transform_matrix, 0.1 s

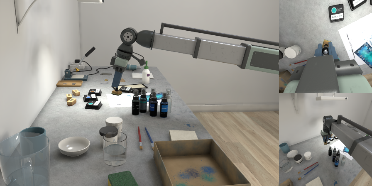R 784 487 146, 22 14 -97, 56 -83 0, 22. Camera -1 1309 468, 59 -75 -31, -78 -63 3
matrix: 0.802 0.556 0.216 0.784 0.537 -0.831 0.142 0.487 0.259 0.002 -0.966 0.146; gripper: 0.022

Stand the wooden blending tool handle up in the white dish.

matrix: 0.769 0.604 0.208 0.764 0.584 -0.797 0.155 0.537 0.260 0.003 -0.966 0.146; gripper: 0.000
